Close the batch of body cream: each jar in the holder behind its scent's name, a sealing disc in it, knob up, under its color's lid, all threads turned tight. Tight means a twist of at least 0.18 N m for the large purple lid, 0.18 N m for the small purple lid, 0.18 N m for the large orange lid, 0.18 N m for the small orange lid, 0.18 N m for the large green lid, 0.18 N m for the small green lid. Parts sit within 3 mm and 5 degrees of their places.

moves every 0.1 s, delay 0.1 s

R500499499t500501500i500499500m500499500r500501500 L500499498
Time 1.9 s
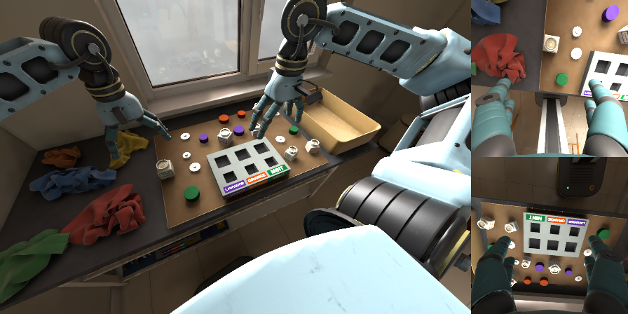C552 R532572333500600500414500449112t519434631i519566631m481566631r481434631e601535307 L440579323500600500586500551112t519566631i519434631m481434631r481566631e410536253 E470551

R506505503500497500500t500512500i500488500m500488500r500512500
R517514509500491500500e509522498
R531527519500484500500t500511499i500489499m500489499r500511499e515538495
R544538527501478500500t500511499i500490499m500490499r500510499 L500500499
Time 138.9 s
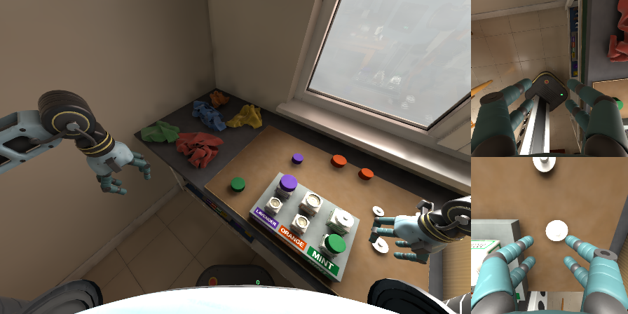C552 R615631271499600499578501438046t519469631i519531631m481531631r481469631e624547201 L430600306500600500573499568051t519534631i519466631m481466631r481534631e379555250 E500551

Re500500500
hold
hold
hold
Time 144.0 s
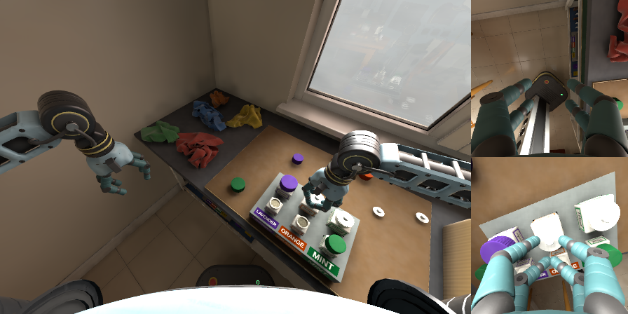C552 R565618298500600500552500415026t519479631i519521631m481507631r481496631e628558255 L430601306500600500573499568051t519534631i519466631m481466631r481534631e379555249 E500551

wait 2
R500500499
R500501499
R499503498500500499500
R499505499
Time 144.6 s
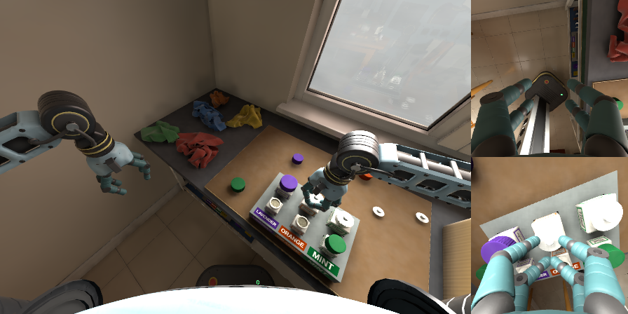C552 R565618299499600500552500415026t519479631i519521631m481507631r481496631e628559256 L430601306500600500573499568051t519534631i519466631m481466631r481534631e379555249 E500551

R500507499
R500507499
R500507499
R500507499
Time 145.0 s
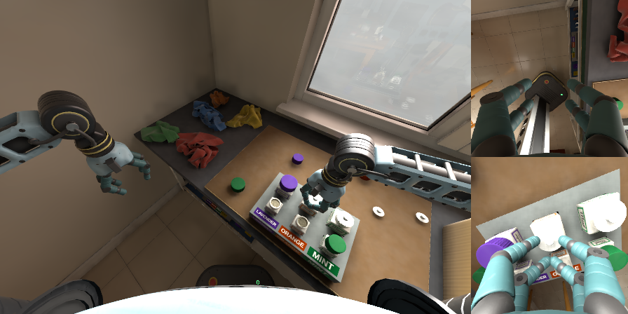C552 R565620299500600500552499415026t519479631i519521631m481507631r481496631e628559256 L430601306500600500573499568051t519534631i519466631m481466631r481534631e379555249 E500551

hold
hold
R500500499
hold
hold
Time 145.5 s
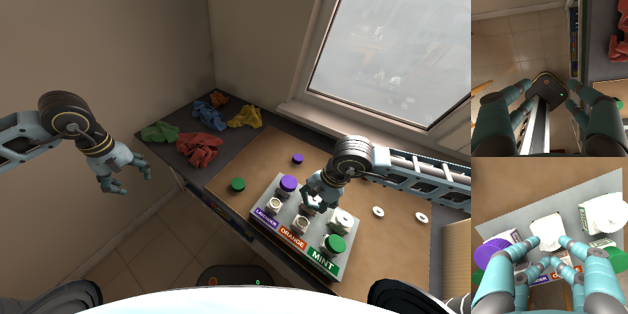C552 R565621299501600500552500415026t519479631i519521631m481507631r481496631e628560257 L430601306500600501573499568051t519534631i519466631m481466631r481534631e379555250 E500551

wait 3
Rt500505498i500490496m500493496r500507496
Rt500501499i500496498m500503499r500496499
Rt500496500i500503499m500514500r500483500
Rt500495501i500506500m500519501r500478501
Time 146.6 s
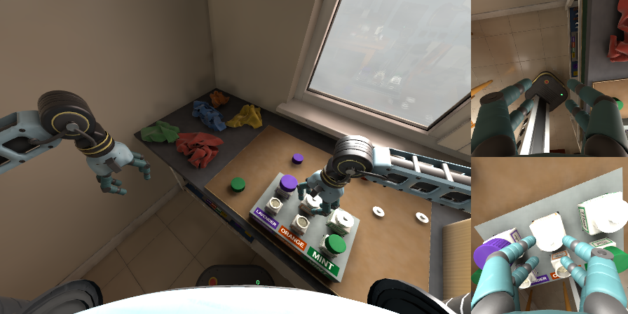C552 R565621299500600500552500415039t519472631i519527631m481526631r481474632e628560256 L430601306500600500573499568051t519534631i519466631m481466631r481534631e379555249 E500551

Rt500501500
Rt500501500
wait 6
R508486498501502500500t500501500i500499500m500499500r500501500
R518474497501504501500
R540470496501508501500
R561476495500510501500
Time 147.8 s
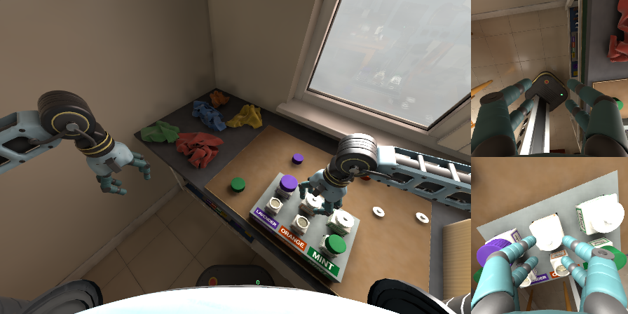C552 R567618298500600500551500414037t519473631i519526631m481527631r481474632e629558254 L430601306500600500573500568051t519534631i519466631m481466631r481534631e379555249 E500551

R577488494500511500500
R585499494500512500500
R588509494500512499500
R588515494500512499500
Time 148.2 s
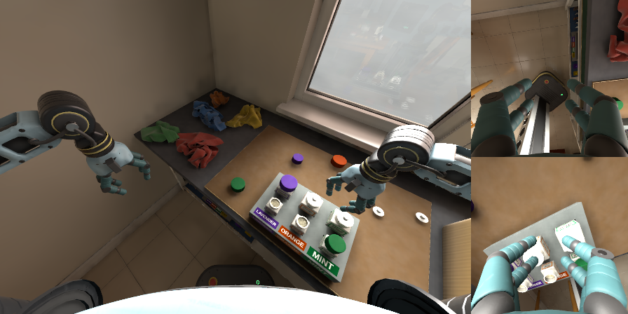C552 R583613298499600501543501410036t519473631i519526631m481526631r481474632e632554236 L430601306500600500573499568051t519534631i519466631m481466631r481534631e379555249 E500551

R588520494500512499500e496494465
R588523493500512499500e496496475
R588525493500512499500e498501484
R587527493500512499500
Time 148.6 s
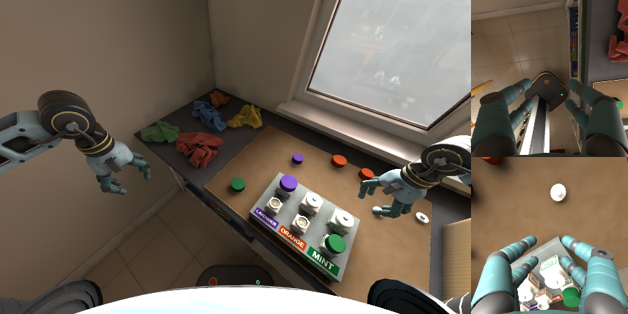C552 R613618296498600501529501404036t519473631i519526631m481526631r481474632e631551223 L430600306500600500573499568051t519534631i519466631m481466631r481534631e379555250 E500551

R586529494500512499500
R584531493500512498500
R579531494500512498500
R573529494500512498500
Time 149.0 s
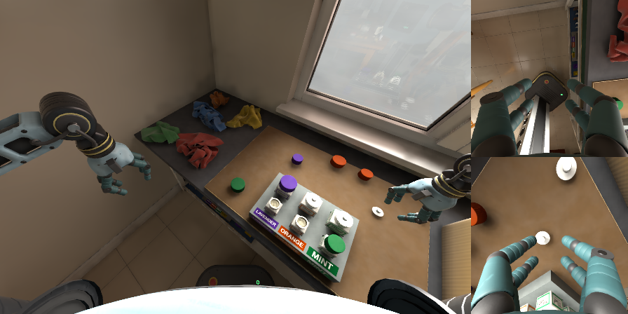C552 R639627295498600500517501401036t519473631i519526631m481526631r481474632e631552222 L430601306500600500573499568051t519534631i519466631m481466631r481534631e379555249 E500551

R561525495500511498500
R548521496500509498500
R531514498
hold
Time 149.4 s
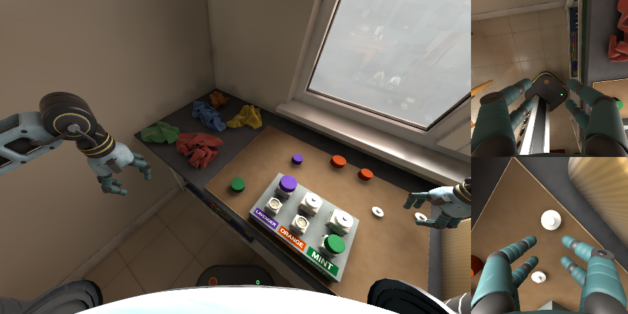C552 R660635293498600500505500400036t519473631i519526631m481526631r481474632e632554227 L430601306500600500573499568051t519534631i519466631m481466631r481534631e378555249 E500551

R506503499
hold
hold
hold
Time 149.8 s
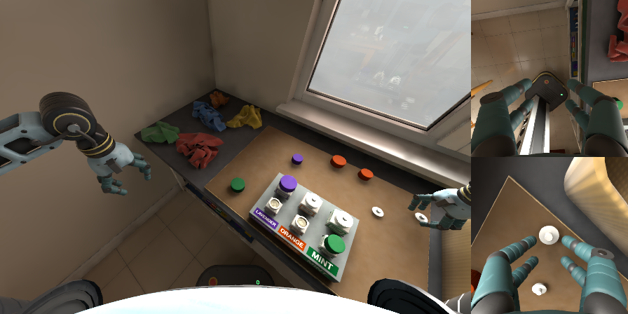C552 R664638293500600500503500400036t519473631i519526631m481526631r481474632e632554230 L430601306500600500573500568051t519534631i519466631m481466631r481534631e379555249 E500551

hold
hold
R499499500
R498499500
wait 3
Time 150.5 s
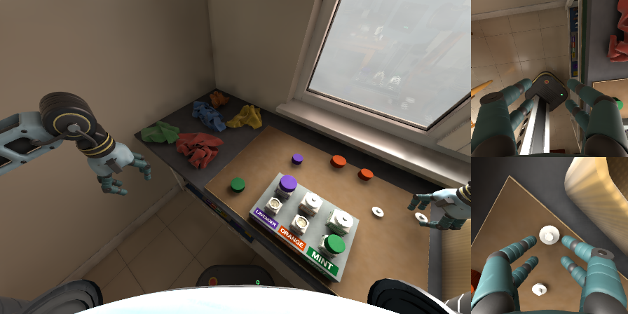C552 R664638293500600500503500400036t519473631i519526631m481526631r481474632e632554230 L430601306500600500573500568051t519534631i519466631m481466631r481534631e379555249 E500551

R500504499t500505500i500495500m500495500r500506500
R500509499
R500512499t500505500m500495500r500506500
R499512499t500505500i500496501m500495500r500506500
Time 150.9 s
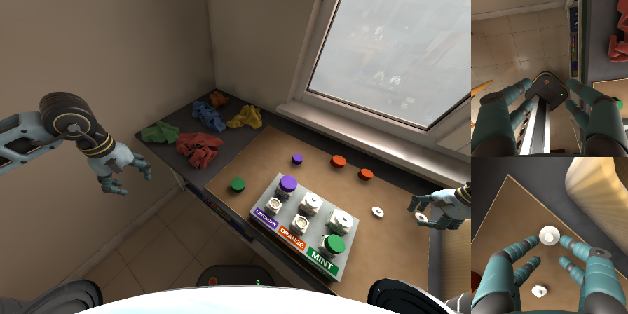C552 R664639293500600500503500400028t519478631i519522631m481522631r481478632e632554230 L430601306500600500573500568051t519534631i519466631m481466631r481534631e379555249 E500551

R500508499t500505500i500496501m500495500r500506500
Rt500505500i500495500m500495500r500506500
Rt500505500i500494500m500495500r500506500
Rt500506500i500493500m500495500r500506500
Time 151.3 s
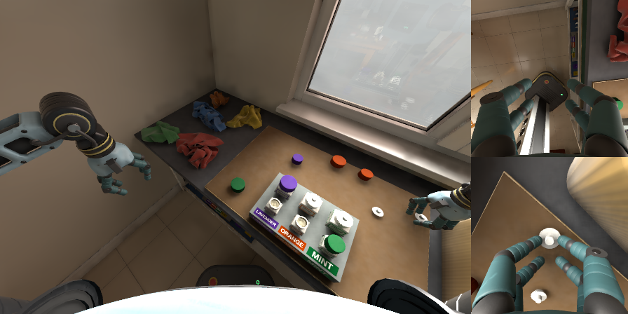C552 R664641293500600500503500400021t519483631i519520632m481517631r481485632e632555231 L430601306500600501573499568051t519534631i519466631m481466631r481534631e379555249 E500551

Rt500503500m500495500r500506500
Rt500500499i500498500m500495500r500506500
Rt500500499m500495500r500506500
Ri500499499m500495500
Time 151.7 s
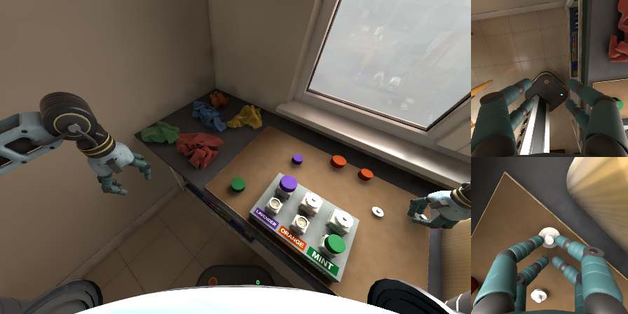C552 R664641294500600500503500400016t519484632i519516632m481511631r481492632e632555231 L430601306500600500573499568051t519534631i519466631m481466631r481534631e379555250 E500551

Rm500495500
Rt500502499i500497499m500498499r500503498
Rt500505498i500492497m500494496r500508496
Rt500507497i500488496m500491495r500511494
Rr500510495
hold
R497501499
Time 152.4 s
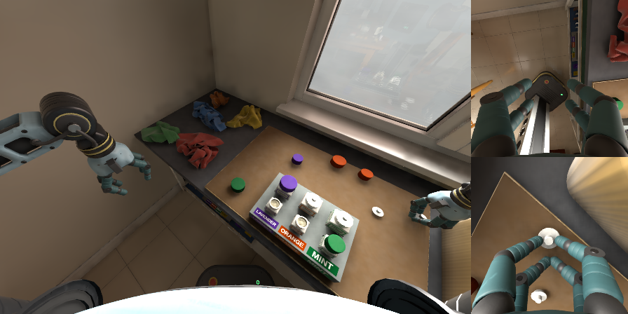C552 R664641294500600500503500400016t519483631i519516631m481508630r481496631e632555231 L430601306500600500573499568051t519534631i519466631m481466631r481534631e379555250 E500551

R487494500
R473485500
R456473501500500501500e498494477
R441465501e498496475
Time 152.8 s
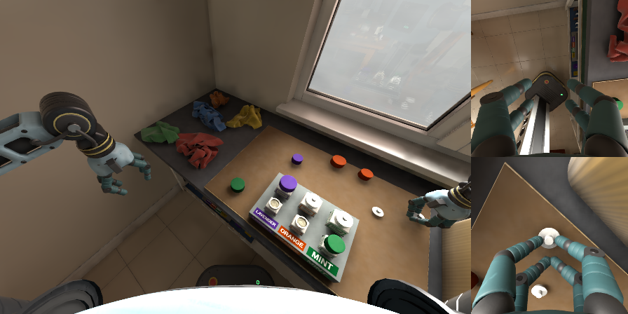C552 R659639294500600500503500400016t519483631i519516631m481508630r481496631e632554230 L430601306500600500573500568051t519534631i519466631m481466631r481534631e378555249 E500551

R431462502
R426463503
R423466503
R422469502
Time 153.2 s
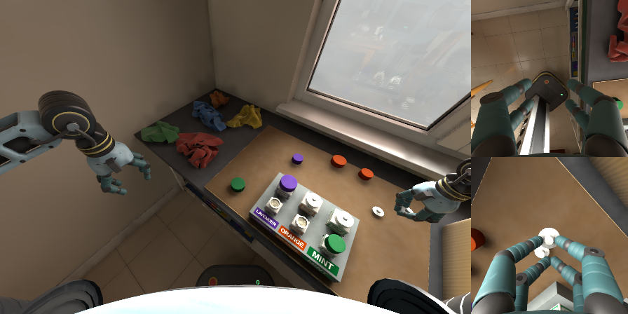C552 R639628295500600501503501400016t519483631i519516631m481508630r481496631e631552222 L430601306500600500573500568051t519534631i519466631m481466631r481534631e379555250 E500551

R420472502
R419474502
R418477502
R418480502
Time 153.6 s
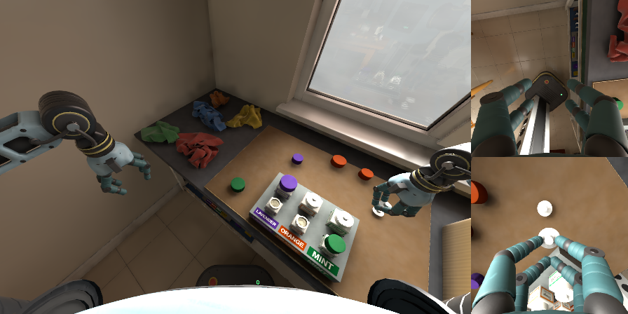C552 R615620296500600500503500400016t519483631i519516631m481508630r481496631e631551221 L430601306500600500573500568051t519534631i519466631m481466631r481534631e379555250 E500551

R418482502
R417484502
R417487502
R416490502
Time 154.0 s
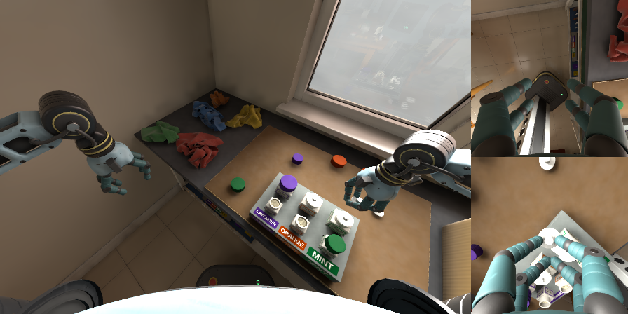C552 R590614297500600500503500400016t519483631i519516631m481508630r481496631e632553231 L430601306500600500573500568051t519534631i519466631m481466631r481534631e379555250 E500551

R416494502e487514575
R416497502e478514580
R416501502e469512583
R417505502
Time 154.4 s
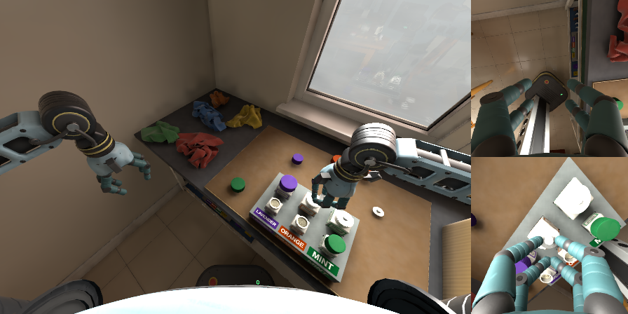C552 R568612298500600500503500400016t519483631i519516631m481508630r481496631e629557252 L430601306500600500573500568051t519534631i519466631m481466631r481534631e379555249 E500551

R422511502
R429516502
R442519501
R455519500
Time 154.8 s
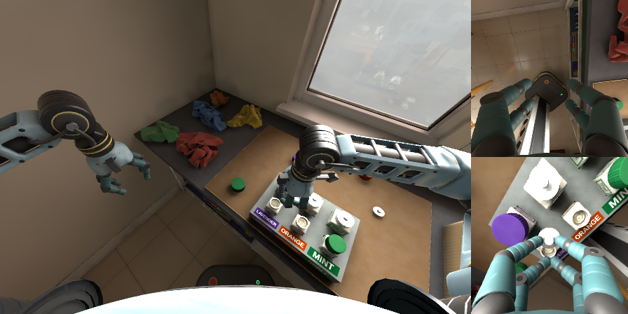C552 R542615299500600500503500400016t519483631i519516631m481508630r481496631e617561276 L430600306500600500573500568051t519534631i519466631m481466631r481534631e379555249 E500551

R472515499
R485509499
hold
hold
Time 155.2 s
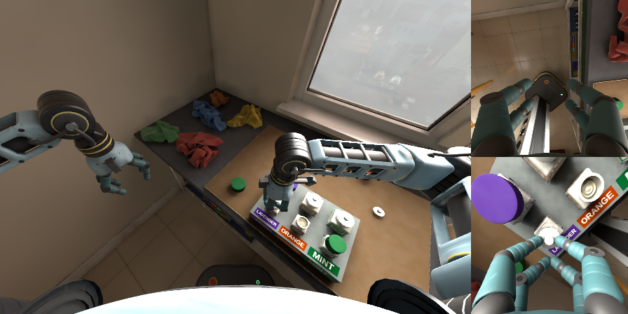C552 R533620299500600500503500400016t519483631i519516631m481508630r481496631e608565284 L430600306500600500573499568051t519534631i519466631m481466631r481534631e379555249 E500551

hold
R500499499500500500500
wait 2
R501500499
R501501500
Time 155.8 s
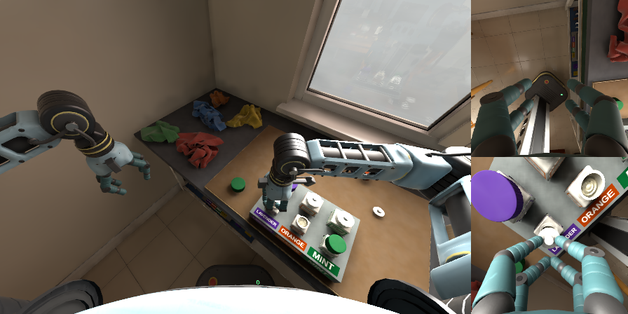C552 R532620299500600500503500400016t519483631i519516631m481508630r481496631e608565285 L430600306500600500573499568051t519534631i519466631m481466631r481534631e379555249 E500551

R502502500
R502504500
R501506500
R501507499
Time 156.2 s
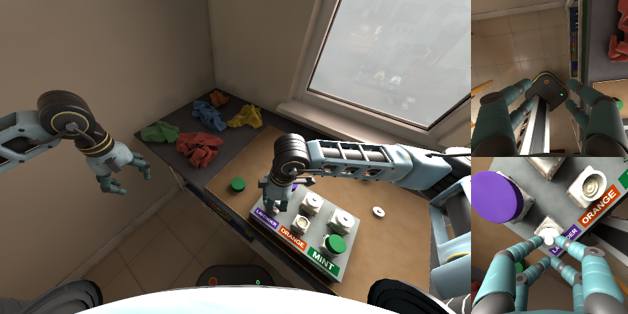C552 R533621299500600500503500400016t519483631i519516631m481508630r481496631e608565284 L430600306500600500573499568051t519534631i519466631m481466631r481534631e379555249 E500551

R500507499
R501507499
R501506499
R501505499
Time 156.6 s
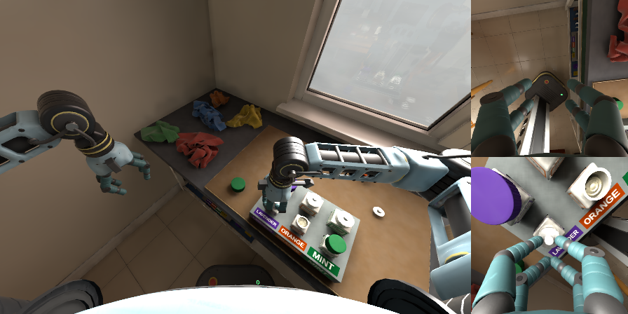C552 R533623299500600500503500400016t519483631i519516631m481508630r481496631e608566284 L430600306500600500573499568051t519534631i519466631m481466631r481534631e379555249 E500551

hold
R500500499
hold
hold
hold
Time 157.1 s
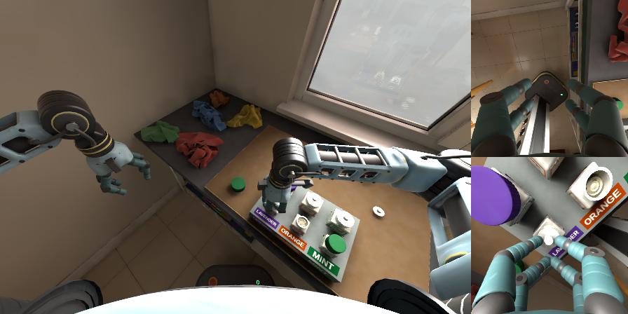C552 R533624299500600500503500400016t519483631i519516631m481508630r481496631e608567284 L430601306500600501573499568051t519534631i519466631m481466631r481534631e379555249 E500551

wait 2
Rt500507498i500489496r500508496
Rt500504499i500494498m500499498r500501498
Rt500498500i500502499m500509500r500489500
Rt500495501i500506500m500514501r500483501
Rt500495500i500507500
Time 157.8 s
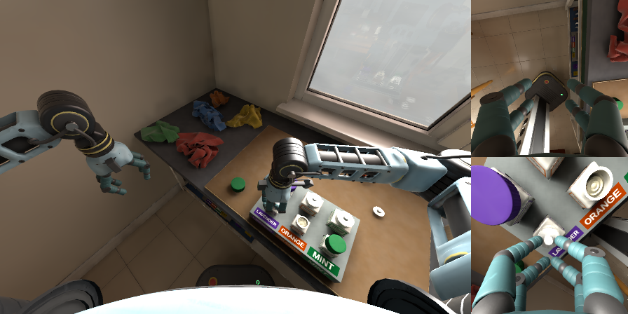C552 R533623299500600500503500400017t519483631i519516631m481509630r481493630e608566284 L430600306500600500573499568051t519534631i519466631m481466631r481534631e379555249 E500551

Rt500495501
Rt500497500
Rt500499500i500501500
R501499499t500501500
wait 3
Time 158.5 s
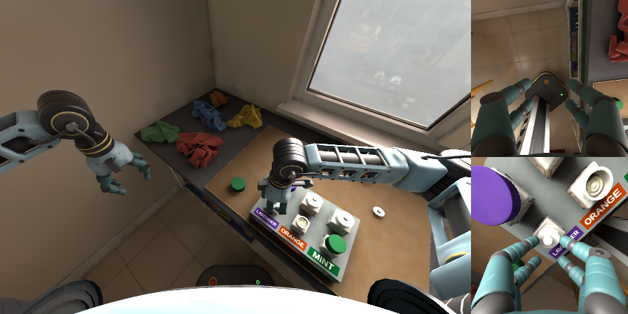C552 R533623299500600500503500400028t519478631i519522631m481521631r481478632e608566284 L430600306500600500573499568051t519534631i519466631m481466631r481534631e379555249 E500551

hold
hold
R501500499
R502500499
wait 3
R502485500500492499500t500498500i500502501m500502500r500498500
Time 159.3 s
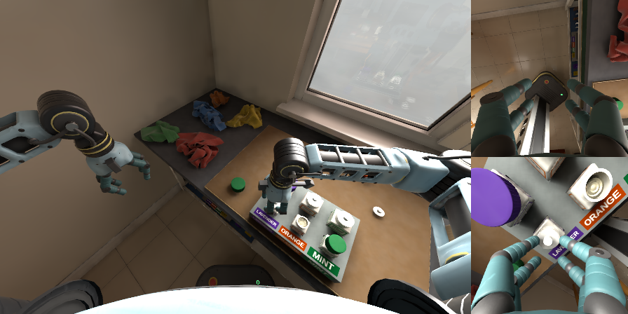C552 R533623299500600500503500400028t519478631i519522631m481522631r481478632e608566284 L430600306500600500573499568051t519534631i519466631m481466631r481534631e379555249 E500551

R506470502500484499500t500486500i500513501m500514500r500486500
R521461513500473499500t500484500i500515500m500516500r500484500
R539462524500465500500
R556472535500460500500
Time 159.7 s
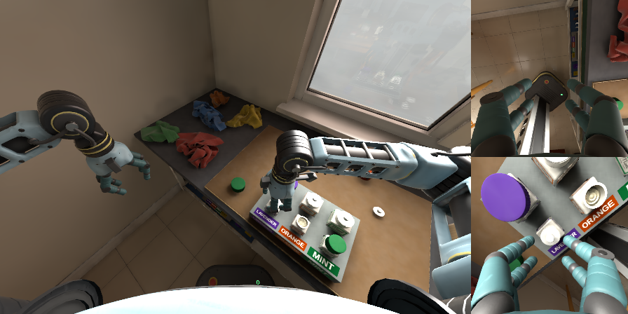C552 R535617300500600500516500401048t519467631i519531632m481531631r481469632e609563284 L430601306500600500573499568051t519534631i519466631m481466631r481534631e379555249 E500551

R567483541500458500500
R571494543500457500500
R573501544500457500500i500501500
R573506544500457499500
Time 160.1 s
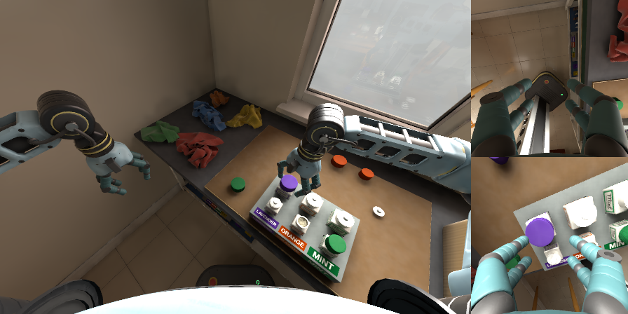C552 R550610310500600500550500414059t519462631i519537631m481537631r481463632e619559274 L430600306500600500573499568051t519534631i519466631m481466631r481534631e379555249 E500551

R573510544501457499500
R573513544501456499500
R572516544501456499500
R572519544501456499500
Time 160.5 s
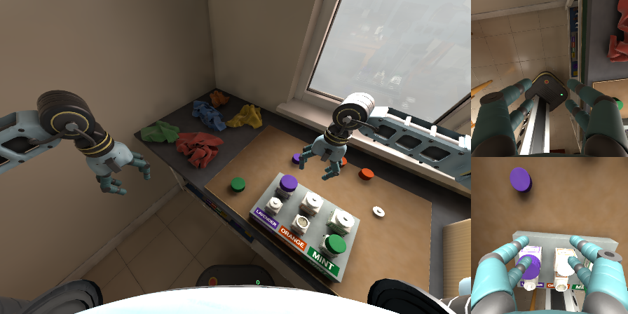C552 R574612326500600499586500450060t519462631i519538631m481537631r481463632e623559267 L430600306500600501573499568051t519534631i519466631m481466631r481534631e379555249 E500551

R571522544501457499500e496503506
R570526543501457499500e492504512
R568529542501457499500e487505520
R564531539501456499500
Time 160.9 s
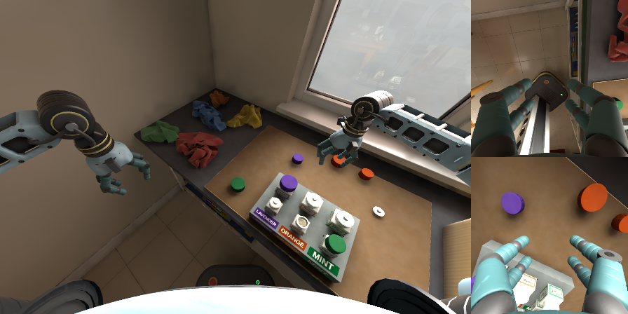C552 R596619339499600499600501493060t519462631i519538631m481538631r481462632e622560268 L430600306500600501573499568051t519534631i519466631m481466631r481534631e379555249 E500551

R557532534501457499500
R546531527502462499500
R535528520502470499500
R522520513502481498500
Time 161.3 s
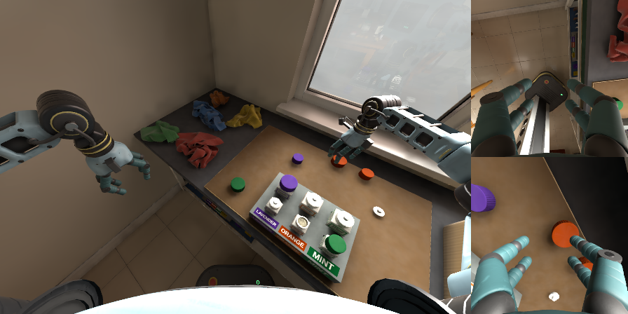C552 R614628351499600499593501537060t519462631i519538631m481538631r481462632e617562275 L430600305500600501573499568051t519534631i519466631m481466631r481534631e379555249 E500551

R511512506501490498500
hold
hold
hold
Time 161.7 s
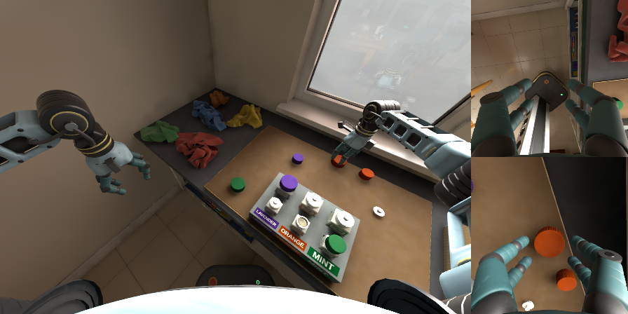C552 R619633354500600500586500552060t519462631i519538631m481538631r481462632e613564279 L430600305500600501573499568051t519534631i519466631m481466631r481534631e379555249 E500551

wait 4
R499499499
hold
hold
R499505499t500505500i500495500m500495500r500505500
R499512499500500501500
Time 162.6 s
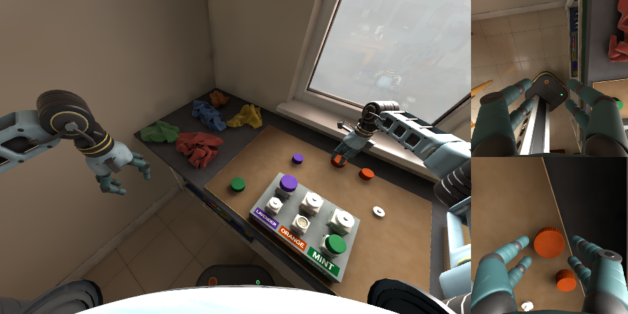C552 R619633354501600500585499552060t519462631i519538631m481538631r481462632e613564279 L430600305500600500573500568051t519534631i519466631m481466631r481534631e379555249 E500551

R500517499t500505500i500495500m500495500
R500519499t500505500i500495500m500495500r500505500
R500516499t500505500i500495500m500495500r500505500
R500511499t500505500i500495500m500495500r500506500
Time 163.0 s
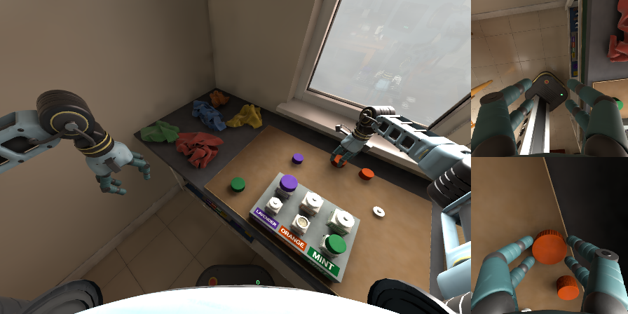C552 R619637354500600500585500552048t519468631i519533631m481532631r481467632e612566280 L430600305500600500573499568051t519534631i519466631m481466631r481534631e379555249 E500551

R500506499t500505500i500495500m500495500r500506500
Rt500505500i500495500m500498500r500502500
Rt500508498i500487497m500487497r500513497
Rt500516494i500474491m500473490r500527490
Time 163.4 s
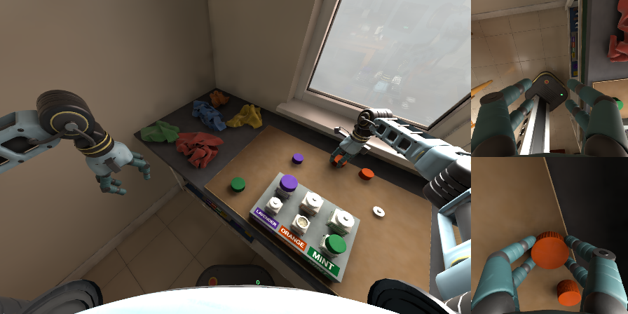C552 R620640354500600500585500552040t519473632i519529631m481529631r481472632e612567280 L430600306500600501573499568051t519534631i519466631m481466631r481534631e379555249 E500551

Rt500523491i500464484m500463484r500536484
Rm500465485
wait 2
R492492490500492500500
R483484481500484500500
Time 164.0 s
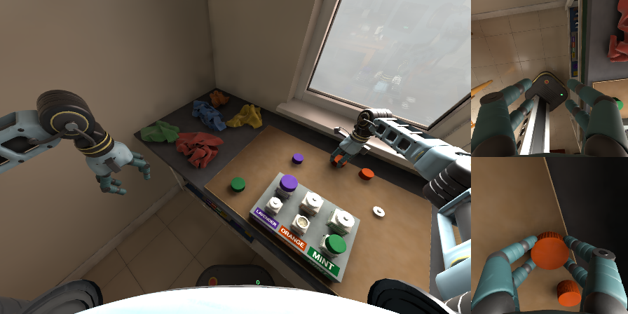C552 R620640354500600500585500552036t519475630i519527631m481526631r481474631e612567280 L430600306500600500573499568051t519534631i519466631m481466631r481534631e379555249 E500551

R471472468500474500500
R463464459500466500500
R457460452500461501500
R454459449500459501500
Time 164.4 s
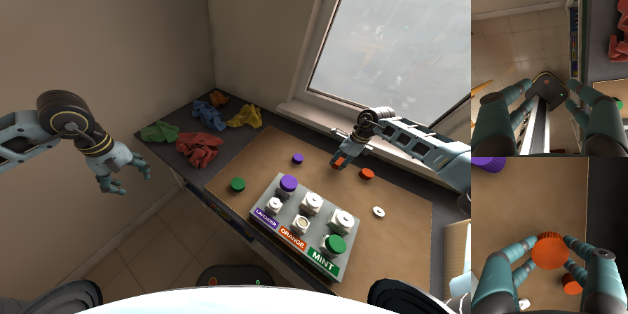C552 R611633346501600500569499573036t519475630i519527631m481526631r481474631e619564272 L430600305500600500573500568051t519534631i519466631m481466631r481534631e379555249 E500551

R452460448499459501500
R452462447499458500500
R451465446499458500500
R450468445499458500500
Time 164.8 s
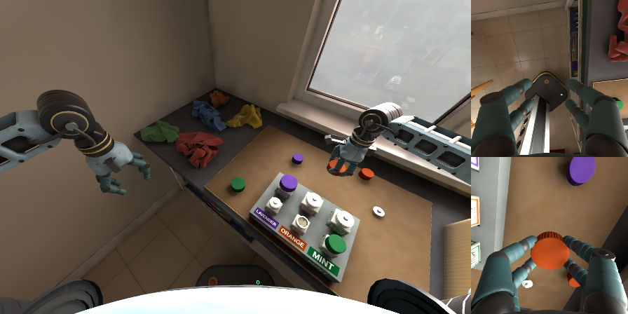C552 R599622332500600501537499593036t519475630i519527631m481526631r481474631e626559261 L430600306500600500573500568051t519534631i519466631m481466631r481534631e379555249 E500551

R449473444499458501500
R448480443499458500500
R451491446498458500500
R455502450498459500500
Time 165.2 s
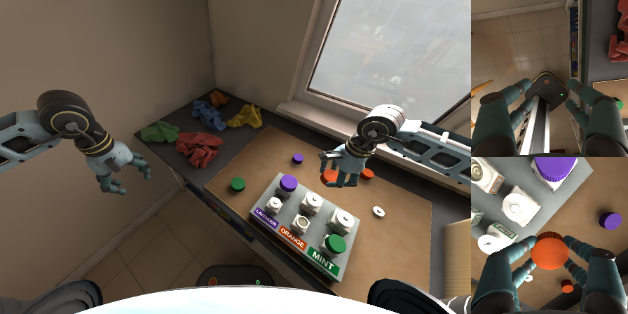C552 R581613314501600502488499599036t519475630i519527631m481526631r481474631e629557254 L430600306500600500573500568051t519534631i519466631m481466631r481534631e379555249 E500551

R464513459498464501500
R473518469499471501500
R483515481499481501500
R491509490
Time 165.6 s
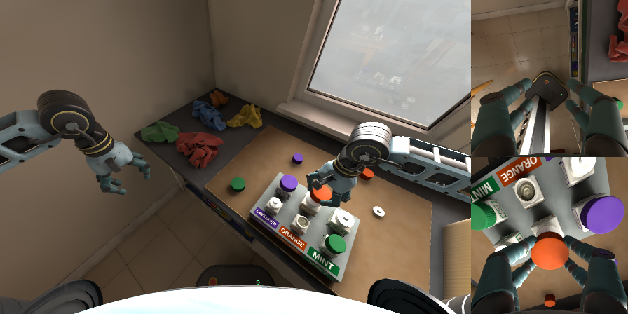C552 R571616302500600501453500588036t519475630i519527631m481526631r481474631e629558253 L430600306500600500573500568051t519534631i519466631m481466631r481534631e379555249 E500551

hold
hold
hold
hold
R500502499
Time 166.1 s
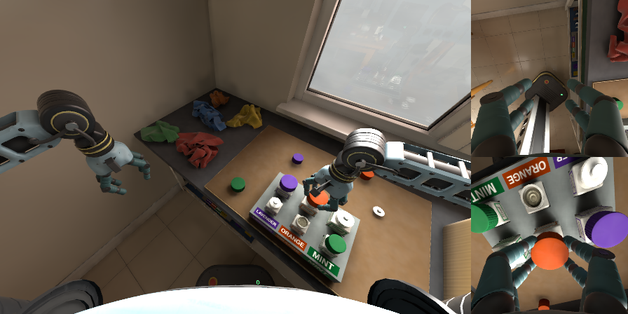C552 R569618300500600500447500585036t519475630i519527631m481526631r481474631e629558253 L430600306500600500573499568051t519534631i519466631m481466631r481534631e379555249 E500551

R500506500
R500508501
R500508501
R500506500500512500500
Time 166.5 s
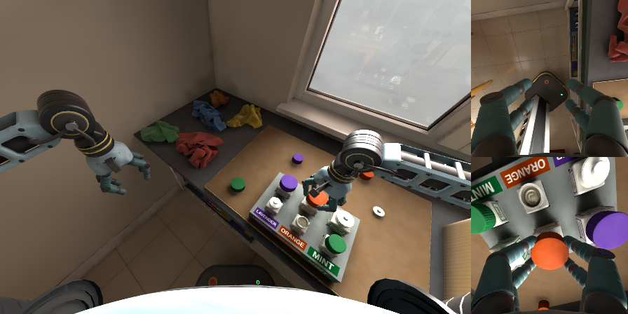C552 R569619301500600500448500585036t519475630i519527631m481526631r481474631e629559254 L430600306500600500573499568051t519534631i519466631m481466631r481534631e379555249 E500551

R500502499500533500500
R500500499500554500500
R500500499500567500500
R500500499500572500500
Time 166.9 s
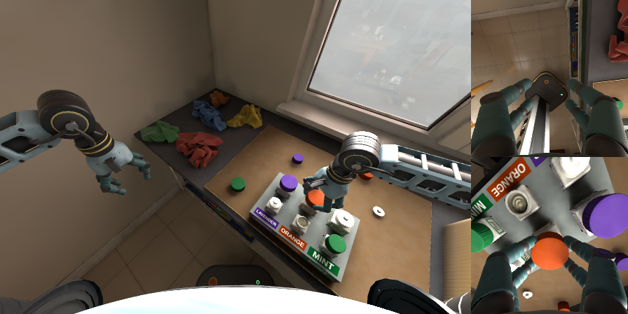C552 R569620301500600500479500598036t519475630i519527631m481526631r481474631e629559254 L430600306500600500573499568051t519534631i519466631m481466631r481534631e379555249 E500551

R500501499500574500500
R500501499500575500500
R500501499500575500500
R500501499500575500500
